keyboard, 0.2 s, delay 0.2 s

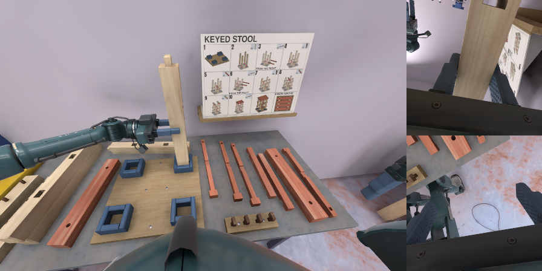R 410 277 130, 0 100 -1, 99 0 -13, 110. L -94 286 382, 99 1 11, -11 0 99, 39. Base. Head -6 41. Camera 532, 0 65 76, 100 0 0

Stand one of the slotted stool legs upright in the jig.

L> f9 s1 x39
